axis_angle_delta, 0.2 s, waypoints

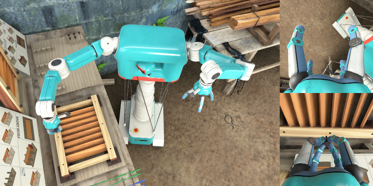R 544 -504 137, 4 -2 -100, 94 -33 4, 11, tips 0 -11 124, 13 0 123, 0 13 123, -12 0 123. L 415 237 342, 0 0 -100, 0 -100 0, 126, tips 0 73 123, 73 0 123, 0 -73 123, -73 0 123. Base. Camera 1067 -88 1253, -59 2 -81, -4 100 6

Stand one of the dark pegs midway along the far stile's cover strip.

right position: 1.5 0.5 -1.1; rotation: -0.18 -0.34 -0.92 2.0; gripper: 0.0; thumb: 0.0 1.0 -0.5; index: -1.4 -0.1 -0.8; middle: 0.2 -1.4 -0.8; ring: 1.2 -0.1 -0.7
left position: 0.0 -0.1 0.1
base: 0.0 0.0 0.0
